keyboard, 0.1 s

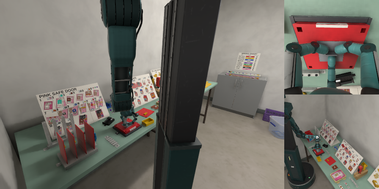R -101 535 794, -2 100 -1, -95 -2 -31, 17, tips 0 -17 135, 15 8 136, -14 8 136. Base. Camera 559, 0 35 94, 100 -1 0

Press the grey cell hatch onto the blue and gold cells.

> r3 z8 thumb 0 -1 0 index 1 1 0
